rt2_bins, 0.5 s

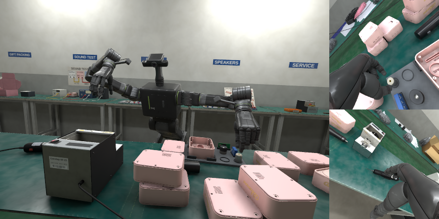R 572 -112 233, 0 0 -100, 98 18 0, 96, tips 15 -12 123, 21 106 124, 4 106 125, -13 107 122, -28 104 102. L 586 525 70, 0 0 -100, -98 -18 0, 16, tips 15 -25 125, 15 -68 125, 6 -44 74, -10 -40 66, -21 -39 60. Base. Camera 1221 432 303, -93 -32 -17, -33 94 5

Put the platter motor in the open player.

0 128 128 129 128 128 128 0 128 128 128 128 128 128 128 128 128 128 128 128 128 128 128 128 128 109 127 128 127 214 128 128 128 128 128 128 128 128 128 128 128 128 128 128 128 128 128 128
